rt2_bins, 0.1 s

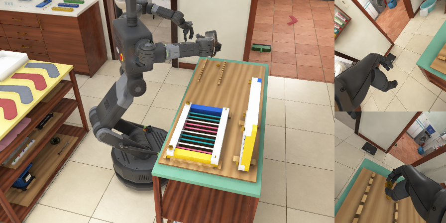R 595 74 90, 0 0 -100, 73 68 0, 18, tips 16 33 123, 24 65 125, 6 65 124, -10 42 57, -22 41 52. L 501 295 140, 0 -1 -100, -89 -46 0, 40, tips 15 -19 125, 23 -74 126, 6 -75 126, -10 -41 66, -22 -39 60. Base. Camera -406 -1667 1171, 27 73 -63, 93 -36 -3

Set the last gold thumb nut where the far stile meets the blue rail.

0 124 114 132 128 128 134 248 128 128 128 128 128 128 128 128 128 127 129 128 128 128 128 136 111 127 127 127 132 148 128 128 128 128 128 128 128 128 128 128 128 128 128 128 128 128 128 128
